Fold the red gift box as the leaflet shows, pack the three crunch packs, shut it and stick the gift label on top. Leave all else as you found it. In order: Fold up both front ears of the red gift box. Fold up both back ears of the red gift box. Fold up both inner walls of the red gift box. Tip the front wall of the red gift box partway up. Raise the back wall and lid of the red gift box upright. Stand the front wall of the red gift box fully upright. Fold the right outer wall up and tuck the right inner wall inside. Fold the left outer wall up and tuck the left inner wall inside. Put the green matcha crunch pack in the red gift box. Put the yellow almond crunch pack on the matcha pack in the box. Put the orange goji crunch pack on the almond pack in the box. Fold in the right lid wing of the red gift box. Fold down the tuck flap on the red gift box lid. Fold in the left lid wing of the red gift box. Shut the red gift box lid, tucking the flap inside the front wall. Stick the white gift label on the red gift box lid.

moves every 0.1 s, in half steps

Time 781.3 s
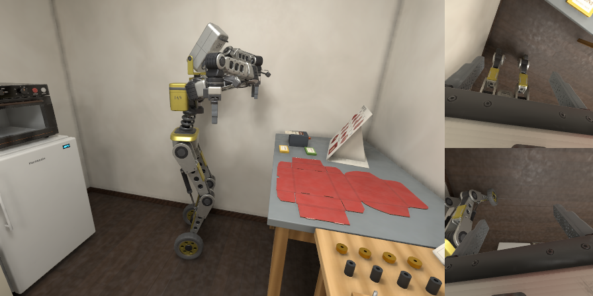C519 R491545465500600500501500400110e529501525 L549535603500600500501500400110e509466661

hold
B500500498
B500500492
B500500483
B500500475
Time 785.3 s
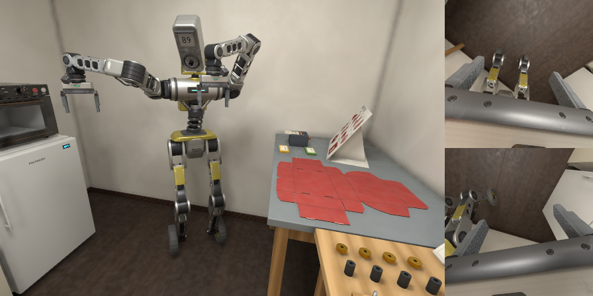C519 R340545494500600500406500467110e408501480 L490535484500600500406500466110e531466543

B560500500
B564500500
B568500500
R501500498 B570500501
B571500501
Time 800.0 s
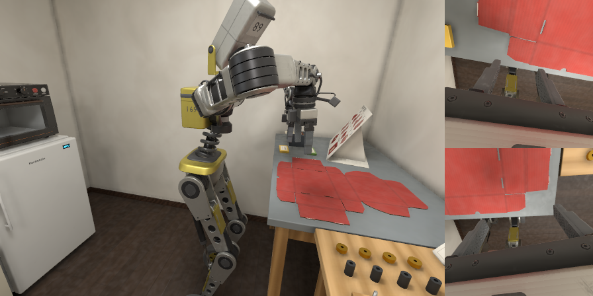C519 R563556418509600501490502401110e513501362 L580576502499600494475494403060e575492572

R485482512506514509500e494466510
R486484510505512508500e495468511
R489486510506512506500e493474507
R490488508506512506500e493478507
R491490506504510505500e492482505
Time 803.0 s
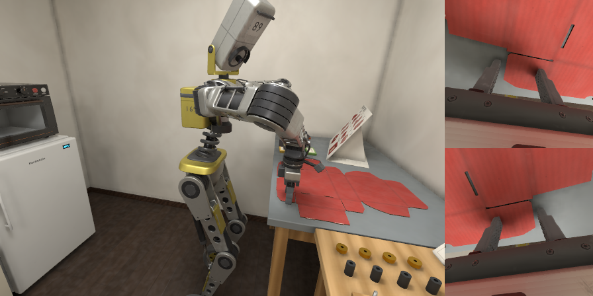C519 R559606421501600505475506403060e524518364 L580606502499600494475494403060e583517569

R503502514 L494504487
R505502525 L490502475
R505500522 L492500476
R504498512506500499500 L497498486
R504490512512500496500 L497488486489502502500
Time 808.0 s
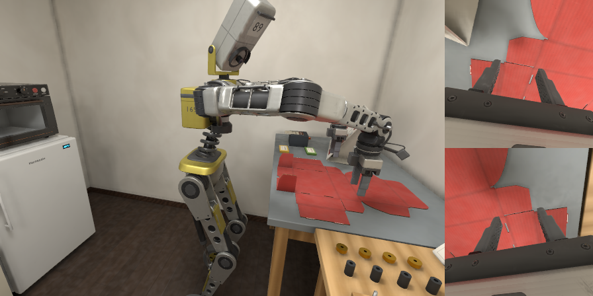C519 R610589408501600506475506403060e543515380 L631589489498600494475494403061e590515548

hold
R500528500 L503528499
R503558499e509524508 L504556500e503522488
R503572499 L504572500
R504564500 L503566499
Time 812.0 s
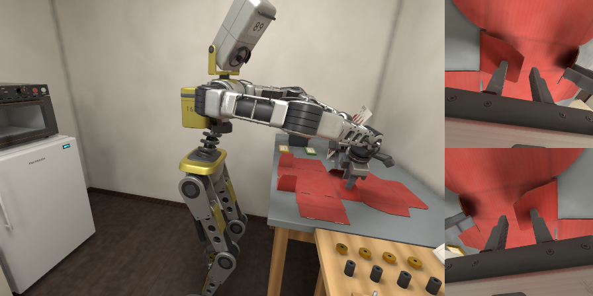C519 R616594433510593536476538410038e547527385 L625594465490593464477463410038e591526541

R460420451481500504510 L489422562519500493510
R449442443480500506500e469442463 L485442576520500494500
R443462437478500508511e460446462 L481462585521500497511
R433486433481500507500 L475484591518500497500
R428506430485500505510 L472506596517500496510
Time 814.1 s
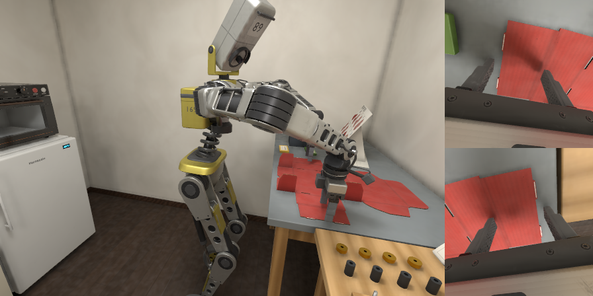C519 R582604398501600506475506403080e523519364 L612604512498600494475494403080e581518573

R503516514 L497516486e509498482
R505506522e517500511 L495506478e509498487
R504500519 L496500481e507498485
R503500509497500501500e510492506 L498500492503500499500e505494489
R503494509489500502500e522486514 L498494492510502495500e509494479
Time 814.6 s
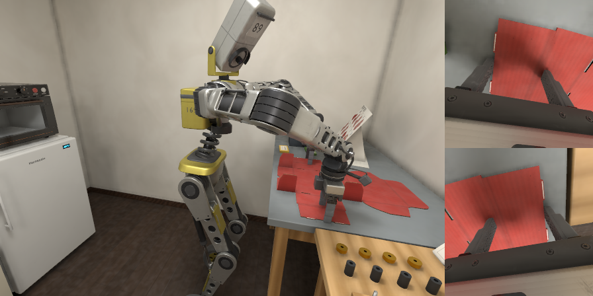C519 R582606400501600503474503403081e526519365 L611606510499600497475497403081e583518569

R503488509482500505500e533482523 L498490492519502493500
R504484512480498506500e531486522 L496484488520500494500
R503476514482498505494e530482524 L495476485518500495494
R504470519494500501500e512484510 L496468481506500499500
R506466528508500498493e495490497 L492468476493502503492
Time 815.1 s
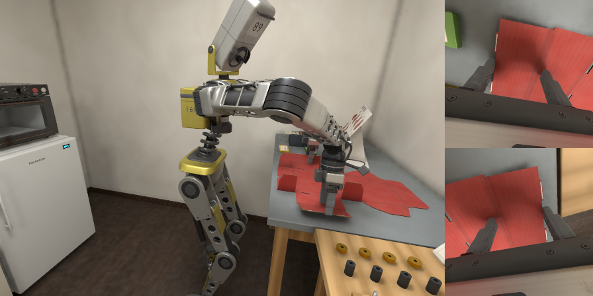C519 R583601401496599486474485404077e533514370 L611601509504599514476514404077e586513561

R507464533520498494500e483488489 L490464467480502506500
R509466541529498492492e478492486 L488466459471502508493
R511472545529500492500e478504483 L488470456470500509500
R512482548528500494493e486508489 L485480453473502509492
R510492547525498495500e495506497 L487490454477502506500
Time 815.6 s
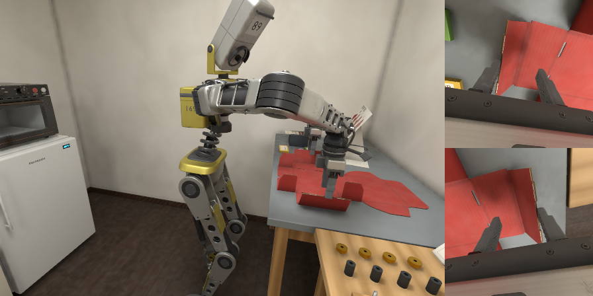C519 R584590408501600502474502403061e529512368 L609590502500600498475498403061e584510566

R512500548522498495494 L487500454478500508494
R513508551522500495500 L485508453478500508500
R512516548521500497495 L487516454481500507495
R511524543516500498500 L488526456485500505500
R509532537513500499500 L489532462488500504500
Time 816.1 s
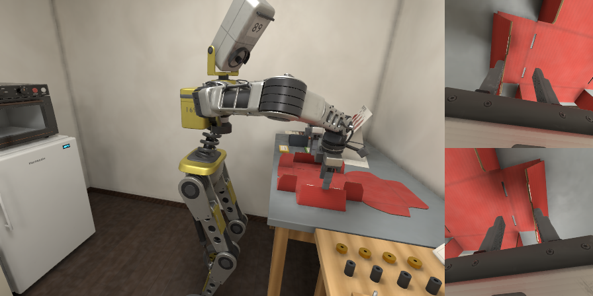C519 R588590420505598517475517405050e531514369 L606589490496598483475482405050e585513564

R508538531511500498500 L491538470491500503500
R508536531 L493534470
R506530523 L493530474
R505530518 L495532482497500501500
R502528511503500499500 L498530489
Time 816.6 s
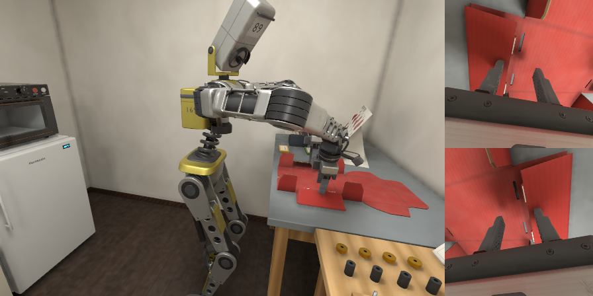C519 R589599427505598521475522406051e535519372 L604599483495598479475478406050e587519559

R501518506 L499518497497500501500
R496486483500500500500 L504484517500500500500
R490456460494500501497e476468482 L510456540506500499497
R482460439493500500500 L516460560507500497500
R480484428494500501497 L520484572506500499497
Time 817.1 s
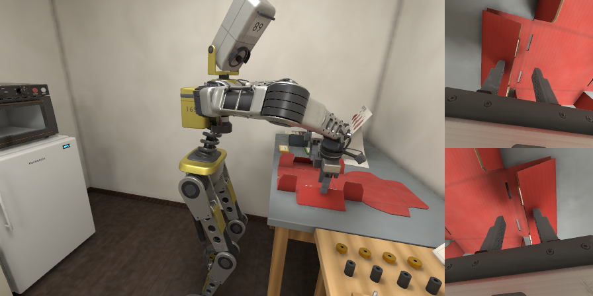C519 R588594420506598519475520405048e531516368 L606594490496598481475480405047e585516564

R480512420496500502500 L520512580504500500500
R481524426 L521524575e480502539
R485520453499500502500 L512520548503500499500e488502523
hold
R501500498
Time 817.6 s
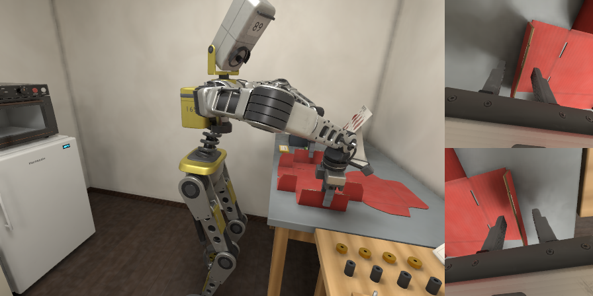C519 R584597406505598517475518405045e522518363 L610597505496598483475483405044e581517573

L500502500
hold
hold
R500500500498500499460 L500500500500500500460
R500500500498500499460 L500500500500500500460
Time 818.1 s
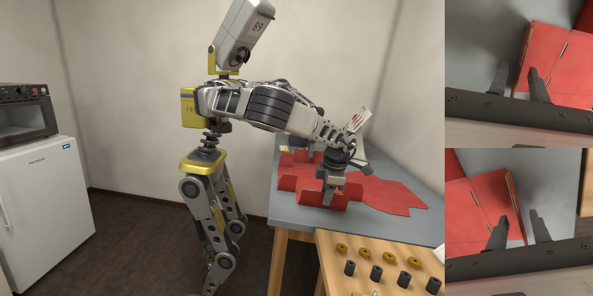C519 R584597406505598517475517405021e522518363 L610597505496599483475483405017e581517573

R500500500500500500464 L500500500500500500468
hold
hold
hold
R502494501493500503500 L501494498506500499500
R503480507482500505500 L500480493518500495500
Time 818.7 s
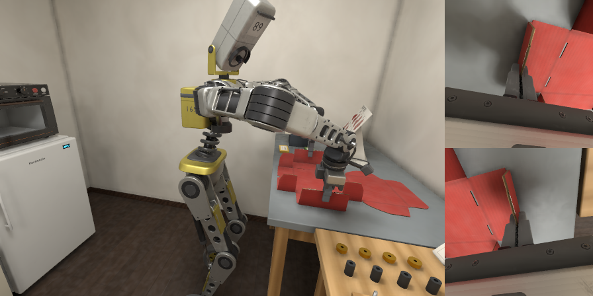C519 R584597406504599515475516404002e523517363 L610597505496599485475484404002e581516573

R504468512474500507500 L499468487526500493500
R505464518470500509500e551458540 L496462481531500492500
R507462526467500510500e557460548 L493462474533500490500
R509462534466500509500e560464558 L493462467533502490500
R509464541469500508500e560468565 L491464459533502490500
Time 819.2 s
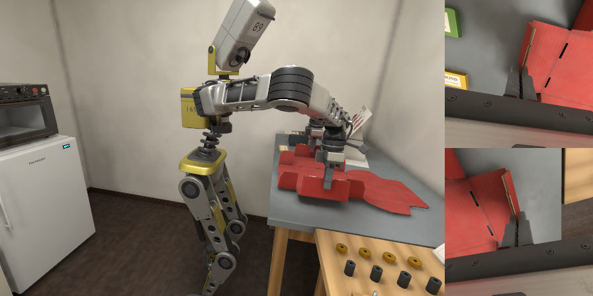C519 R585588410496599484475483405002e537508375 L609588500504599516475517405002e587507556

R511468543469500508500 L488470456531500492500
R508478531477500506538 L490480467523500494538
R504494517
R497482505507500500521 L499482497493500503526
R494446506517500496500 L499456494485500505500
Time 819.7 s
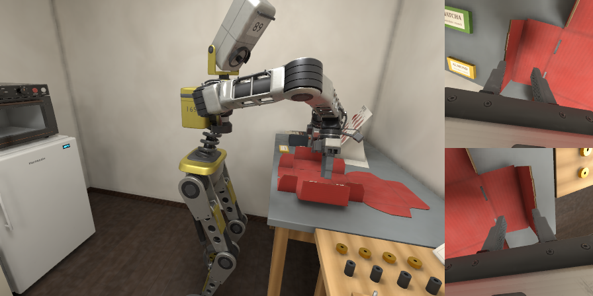C519 R586582416492595469476468408044e544503385 L607582494508595531476532408043e588503542

R477436514520500494489 L492446478481500504510
R447460528519500496500 L482462458478500505500
R424490537519500496476e459488464 L476486442476502508511e499498497
R415504543518500495500 L474504433474500507500
R408508543517500496465 L473518431475500505509
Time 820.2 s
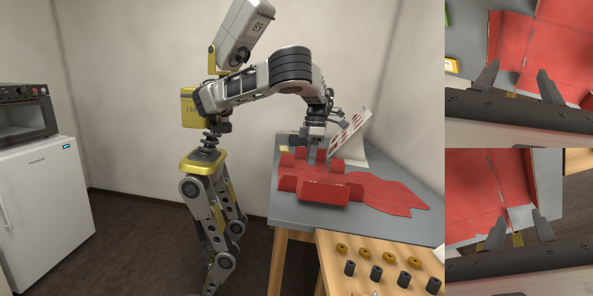C519 R572573424497599486475486404039e533499375 L603574482503599511475511404064e588501545

R408510543518500497500 L475534436480500506500
R415518543518500497492 L479548448485500505506
R426532541514500497500e488514485 L483562460
R445554534508500498500e510522499 L486572470497500501505
R463578528504500500500e532536513 L489578476500500500500
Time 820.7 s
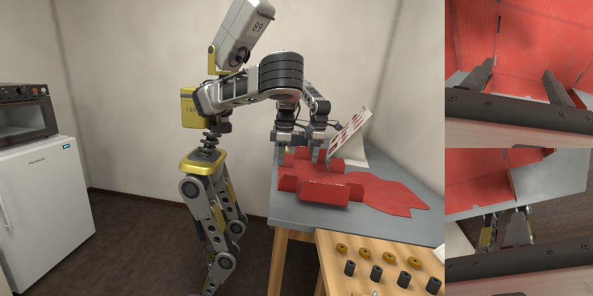C519 R551581434500600499475499403000e529503370 L597588469500600500474500403084e590510537

R480570520 L492564483
R492536509
L498506499
hold
hold
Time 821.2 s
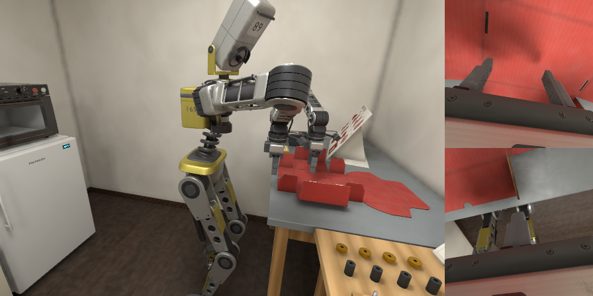C519 R548590437500600500474500403000e533508372 L596596467500600500474500403084e591515534

hold
R501508498 L501528498
R504518498 L502556494
R505524496 L499556494
R504522493 L499536497
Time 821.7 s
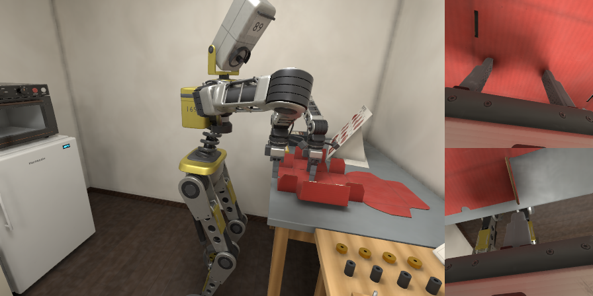C519 R549594436500600500474500403000e534510372 L596606466500600500474500403084e591520531

R503520495 L500524500
R505520496 L502528501
R515512495 L500530500
R524500492
R529484492502500504500
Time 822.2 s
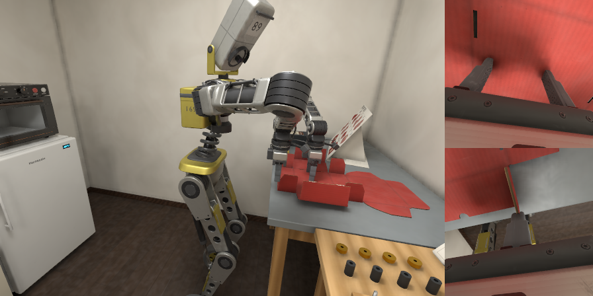C519 R552596435500600500475500403000e534512372 L596606466500600500474500403084e591521531

R534472491501500506500
R543470489501500506500
R549474486501500506500
R553480484502500504500e501484506 L498530503
R555488485502500504500e508490510 Le502508497
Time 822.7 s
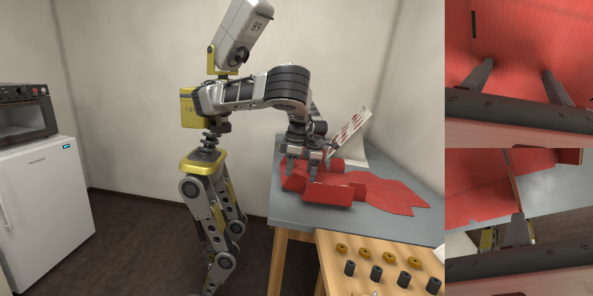C519 R561588433493600502475500403000e534508372 L597606466501600500475500403084e591521531

R557498485501500503500
R559508483501500503500
R553520484501500506500
R546530484501500506500
R537538486501498506500
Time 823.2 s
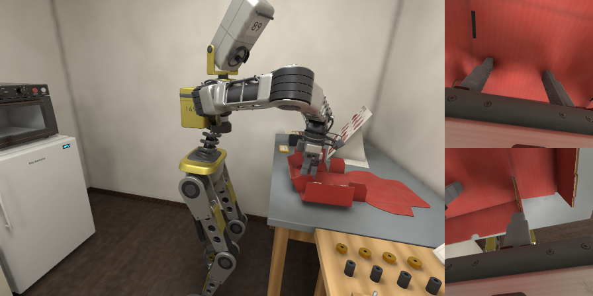C519 R574587430490599503474500403000e537509375 L597606466501600500475500403084e591520530

R533538486501498506500
R543508485499500502500
R560478481498500496500
R587462480499500490500e518482524
R598468477499500490500
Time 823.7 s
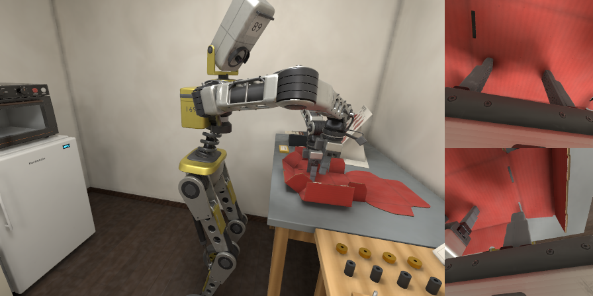C519 R591583426493600502475500403000e541509379 L597606466501600500475500403084e591520531

R604484474498500492500
R608496472497500493500
R609502470497500493500
R607506471497500493500
R593518474
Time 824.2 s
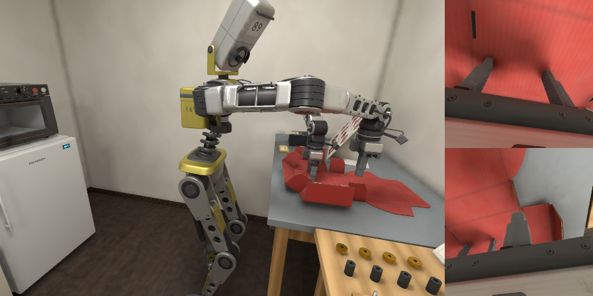C519 R618582418499600500475500403000e551514392 L597606466501600500475500403084e591520530

R579530477
R557550482499500497500
R529578492
R506582499e505540515
R489548502e497512486
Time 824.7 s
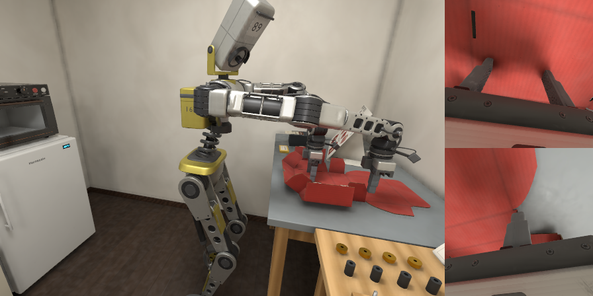C519 R627596416500600500475500403000e558526405 L597606466501600500475500403084e591520530

R478512505498500499500e486482463
R470484507499500494500
R462476511498500492500
R456476512497500491500
R453482515497498491500
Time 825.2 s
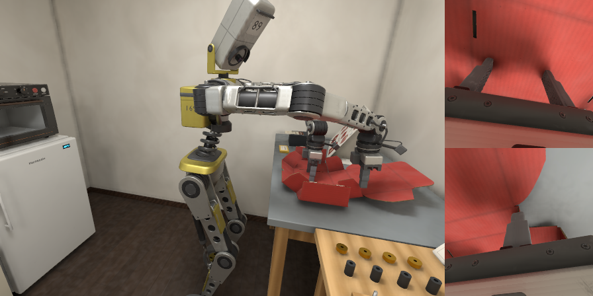C519 R620590417510599497475500403000e552517392 L596606466500600500474500403084e591520530

R448490514498498492500
R448498514498500492500
R448506514497500493500e472474470
R449512513497500493500
R452518512499500494500
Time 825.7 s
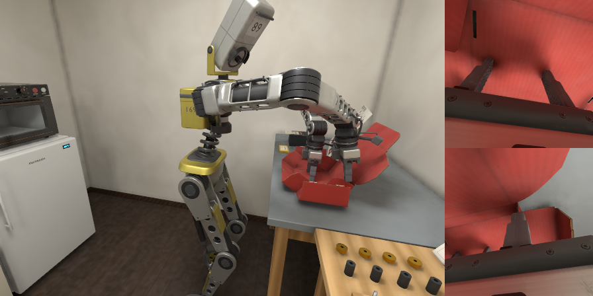C519 R608587421522597494475500403000e544509382 L596606466501600500474500403084e591520530

R456524510499500494500
R461528508499500494500
R473528504499500494500
R487522501
hold
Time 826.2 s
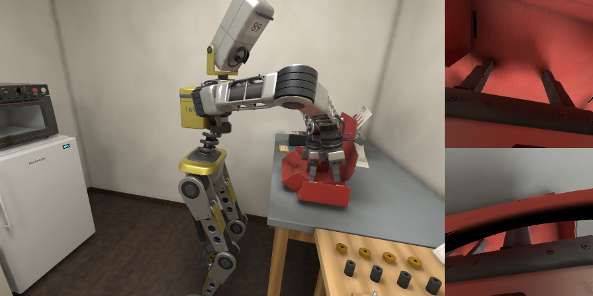C519 R601589423528596493475501403000e540508378 L596606466501600500474500403084e591520530

hold
R502516497 L496486507501474503500
L489444510501452503500
L489412510498442499500
L486412515500442500503
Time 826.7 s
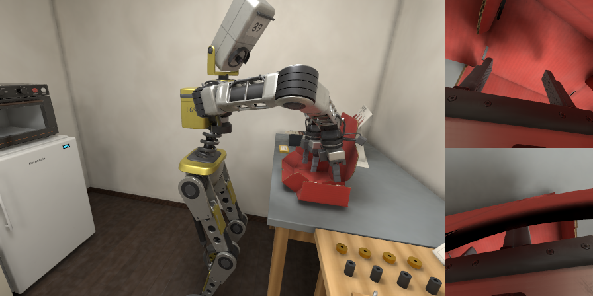C519 R601589423527596494475501403000e540508378 L594593468500600500507500400087e590514534

L484432521500440500500e492446531
L484452528500440500500
L484464532500438500500
L486470534501438503500
L487478535501438503500
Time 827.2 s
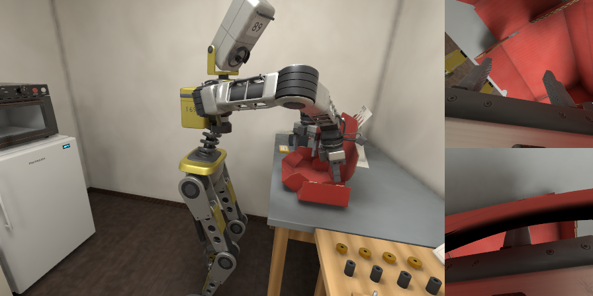C519 R601589423527596494475501403000e540508378 L589581476500600500559500420087e588503543

L489484536502438501503
L491492537500438500500
L491502537500438500500e490488534
L492508538502438501500e489488531
L494510534502444501500e492492528
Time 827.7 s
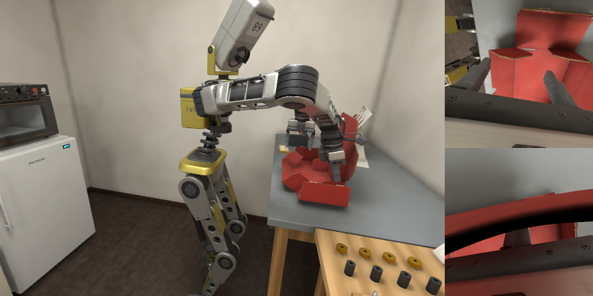C519 R601589423527596494475501403000e540508378 L586580486500600500594500465090e586500553

L499506521500464500500e494496520
hold
hold
hold
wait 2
L504504498
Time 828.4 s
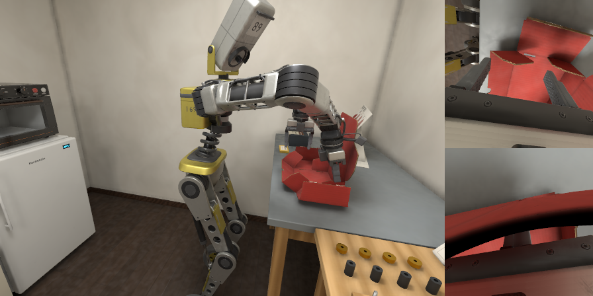C519 R601589423527596494475501403000e540508378 L586580488501600500597499475090e585499555

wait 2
L503502499
hold
L504506498
L507526497
L512544496499502502503
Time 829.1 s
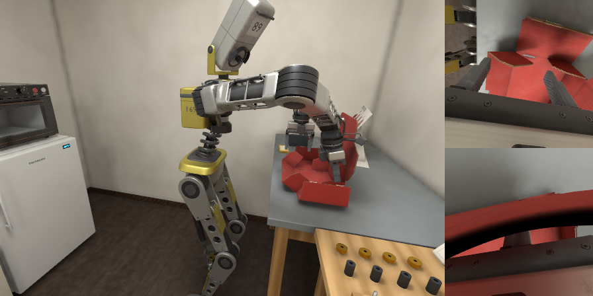C519 R601589423527596494475501403000e540508378 L587584488500600500597500475090e585501554

L529536492
L546516487500500500500
L553506484
L555512485501500498494
L550518489
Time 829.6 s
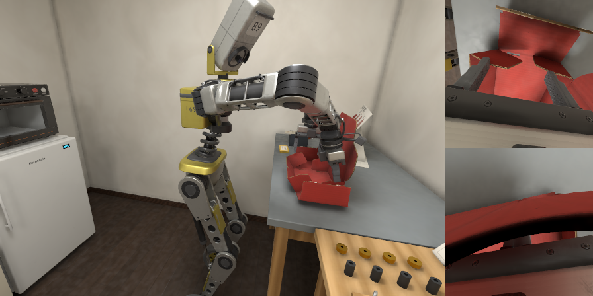C519 R601589423527596494475501403000e540508378 L598586484499600500597501474093e587505551

R502516497 L541524491499500497483
L529528495
L518532497500500496474
L510534499
R502510497 L506530499
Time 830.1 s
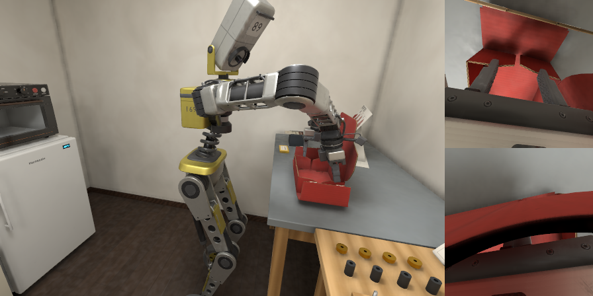C519 R601589423527596494475501403000e540508378 L604590483500600500597500474066e589508548

R500476500
R492440502499500502500 L496526502500500500500
R473432494502500511500
R454452480506502520515
R453472472510500525500e467488474
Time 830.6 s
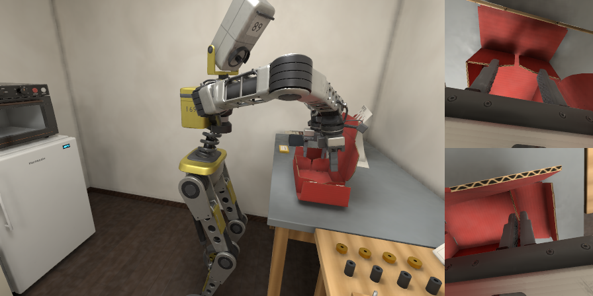C519 R594577420518598496475501403015e535503375 L604590483501600499597499474066e589508548

R462482473514500523540e470496476
R476490475516500522540
R485496476517500518540
R493500486511500512540
R499502494504500505526
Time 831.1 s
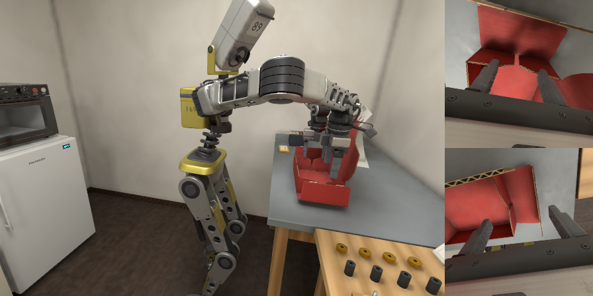C519 R588574415503600509474509404108e529504370 L604590483501600499597499474066e589508548

R503502499
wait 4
R504504498
hold
hold
hold
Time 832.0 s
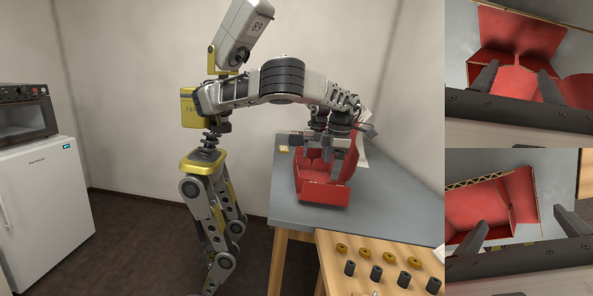C519 R588575415503600508474509404110e530504370 L604590483501600499597499474066e589508548

R505536503
R506570506
R506588506502500501500e519532507
R506586506503498499500 Le502504494
R504584505
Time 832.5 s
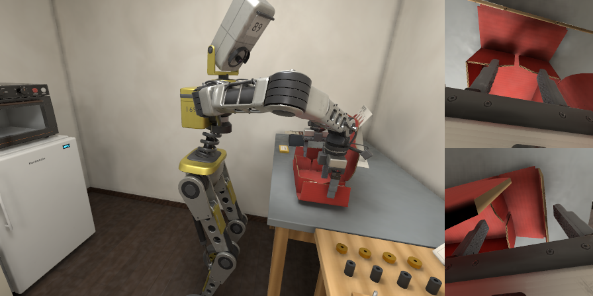C519 R589593416502600509475510404110e534511371 L604590483501600499597499474066e588507548

R503578507503500499500
R506550516
R509516523504500498500
R509484523509500497500
R507466519514500497500
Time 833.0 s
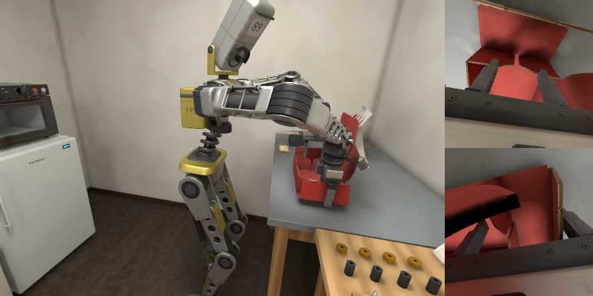C519 R590599420504599514475514404110e536517373 L604590483501600499597499474066e588507548

R507458526520500494500
R509460530526500493500
R511460535534498491500
R511460535539498492500
R511464535540500490500
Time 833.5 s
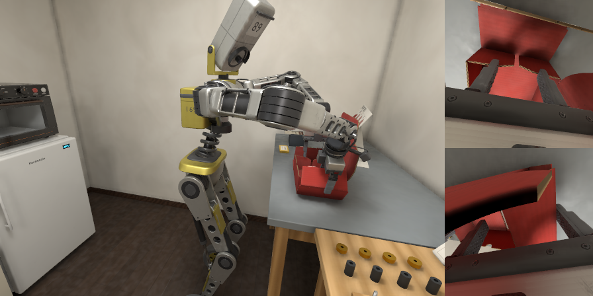C519 R592588427510591539477541412110e530518368 L604590483501600499597499474066e588507548

R511470535537500491500e476522482
R510476533537500491500e479520484
R508486524534500491462
R503508502
R498526484502500501470
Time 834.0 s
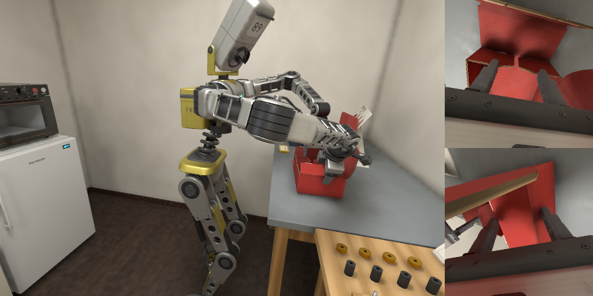C519 R593586431516578560480562424069e524524364 L604590483501600499597499474066e588507548

R499530494485500505500
R500526500474500507500
R503518502471500508500
R503516499477500506495
R503514499480500506500
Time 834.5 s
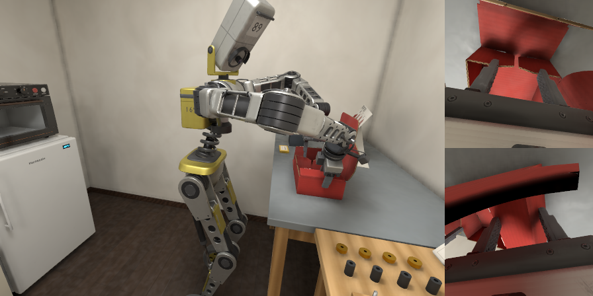C519 R593591431511590543477544413064e530521368 L604590482501600499597499474066e588507548

R503514499478500505492
R501520498474502500500
R499528497469502492486
R498532492466502486500e522472521
R500532493467502481484
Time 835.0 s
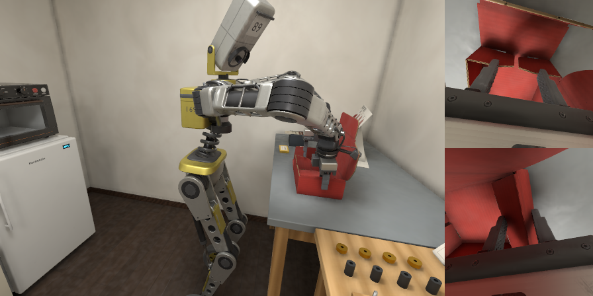C519 R592596428517597516477519405030e536515373 L604590483501600499597499474066e588507548

R499528487471504479500
R498526492476504475495 L495524504502500504505
R499520487478504479500
R500518486482504484494 L497522505503500502509
R502514482483506486500
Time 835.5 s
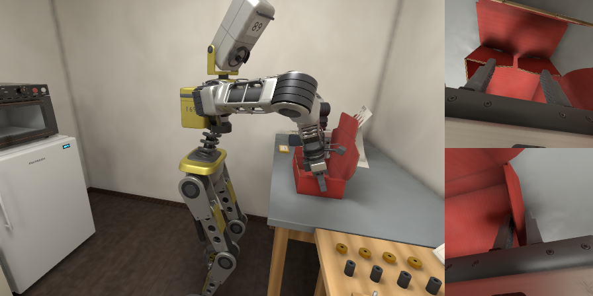C519 R592599427537593496477505403019e539512376 L604590482501600499597499474075e588507547

R502512482483506486490 L496520507
R502512482484506480489
R503512488488504474500
R504514491494502480500e495534492
R504518491495502492500e495532492
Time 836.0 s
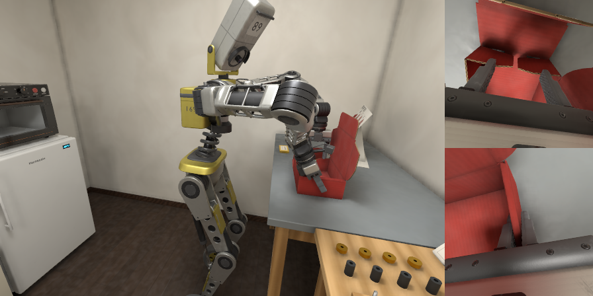C519 R592600426553584488476501403010e539516376 L604590482501600499597499475075e589507547

R503522492
R503526492
R501532491
R500538493
R500540493
